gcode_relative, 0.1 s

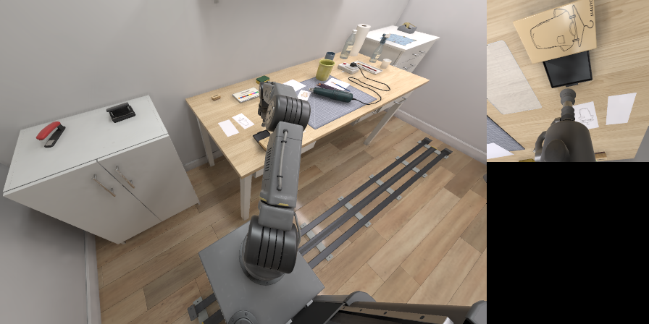R 560 -356 842, 0 0 -100, 0 100 0, 40. Base. Camera 4 114 1440, 53 -32 -79, -52 -85 0

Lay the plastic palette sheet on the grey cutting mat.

M100 (base) 0.0 -18.0 0.0
